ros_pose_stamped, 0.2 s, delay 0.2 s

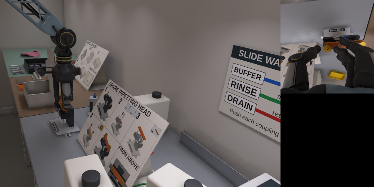R 713 -73 158, 0 1 -100, -3 100 1, 41, tips 0 -33 176, 30 46 178, 0 31 178, -30 46 178. Camera 636 -1048 592, 38 85 -37, 92 -37 8
pose: {position: {x: 0.7135, y: -0.0733, z: 0.1578}, orientation: {x: 0.015, y: -1.000, z: -0.003, w: 0.002}}
gripper: {position: 0.0405}
thumb: {thumb_x: 0.0000, thumb_y: -0.0330, thumb_z: 0.1758}
index: {index_x: 0.0303, index_y: 0.0461, index_z: 0.1779}
middle: {middle_x: 0.0000, middle_y: 0.0308, middle_z: 0.1780}
ring: {ring_x: -0.0303, ring_y: 0.0461, ring_z: 0.1779}

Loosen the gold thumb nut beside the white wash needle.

pose: {position: {x: 0.7120, y: -0.0726, z: 0.1582}, orientation: {x: -0.380, y: -0.925, z: -0.001, w: 0.002}}
thumb: {thumb_x: 0.0000, thumb_y: -0.0332, thumb_z: 0.1756}
index: {index_x: 0.0303, index_y: 0.0460, index_z: 0.1778}
middle: {middle_x: 0.0000, middle_y: 0.0304, middle_z: 0.1777}
ring: {ring_x: -0.0303, ring_y: 0.0460, ring_z: 0.1778}
